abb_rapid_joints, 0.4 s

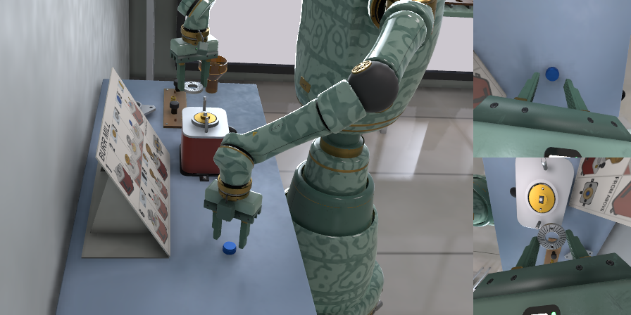R joints 95 19 -102 97 -120 94 -49, 446 -48 973, 0 -1 -100, 99 15 0, 53. L joints 87 51 -121 80 108 -62 92, 480 378 819, -1 0 -100, -71 70 1, 49. Torso joints 368. Base. Camera 878 1327 1677, -32 -78 -54, -94 33 8
T_ROB_R: MoveAbsJ [95.4,19.1,-101.8,97.1,-119.9,94.1,-49.0], vmax, fine, tool0;
T_ROB_R: g_MoveTo 52.7;
T_ROB_L: MoveAbsJ [87.3,50.6,-120.6,79.6,108.3,-62.4,92.4], vmax, fine, tool0;
T_ROB_L: g_MoveTo 49.4;
Set_torso [367.8];
Set_base [0.0,0.0,0.0];

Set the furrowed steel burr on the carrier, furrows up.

T_ROB_R: MoveAbsJ [90.9,9.0,-100.7,91.1,-123.2,93.9,-32.9], vmax, fine, tool0;
T_ROB_R: g_MoveTo 42.8;
T_ROB_L: MoveAbsJ [87.5,50.3,-120.8,79.8,108.1,-62.6,93.1], vmax, fine, tool0;
Set_base [0.0,0.1,0.0];
